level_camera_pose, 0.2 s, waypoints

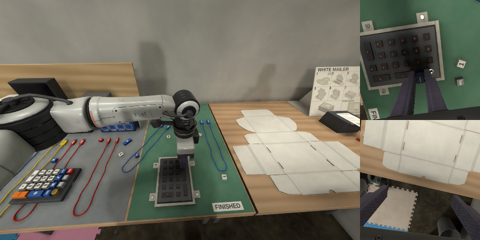R 528 205 181, 0 100 0, 99 0 14, 128. L 12 421 260, 0 100 0, -6 0 100, 18. Base. Head -8 39. Camera 476, 0 63 78, 100 0 0
R632551295500600500599500514128 L503605315500600500494500600018 B500500500 E500500

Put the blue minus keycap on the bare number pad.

L503607315500600500494500600000
